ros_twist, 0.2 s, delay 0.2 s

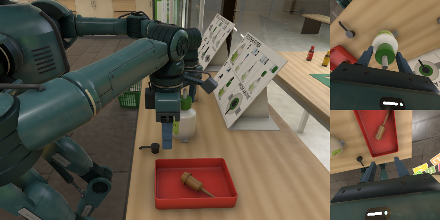R 450 -249 1000, 0 1 -100, -1 -100 -1, 52. L 521 12 945, -1 1 -100, 72 69 0, 64. Base. Camera 430 -680 1317, 3 86 -50, 100 -3 0

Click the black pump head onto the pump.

right_twist: {linear: {x: 0.000, y: 0.000, z: 0.000}, angular: {x: 0.00, y: 0.00, z: 0.00}}
right_gripper: {position: 0.052}
left_twist: {linear: {x: 0.000, y: -0.001, z: 0.055}, angular: {x: 0.00, y: 0.00, z: 0.11}}
left_gripper: {position: 0.064}
cmd_vel: {linear: {x: 0.000, y: 0.000}, angular: {z: 0.00}}
